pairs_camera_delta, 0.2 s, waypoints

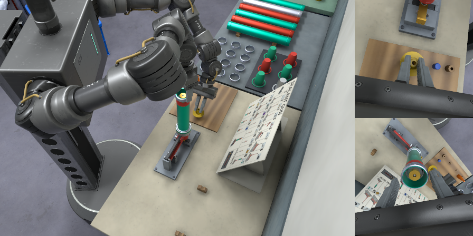R 22 -93 1003, 2 58 81, -48 -71 52, 63. L 100 -41 1320, -24 89 38, -89 -36 28, 14. Base. Camera 1109, -2 -58 -82

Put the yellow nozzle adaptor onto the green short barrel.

R: position x=+13 y=+36 z=-54 rotation rx=-0.3 ry=-5.4 rz=-7.7 grip=+22 | L: position x=-9 y=-50 z=-98 rotation rx=+0.2 ry=+3.6 rz=+5.4 grip=-5 | base forward=+0 left=+0 turn_left=+0.0
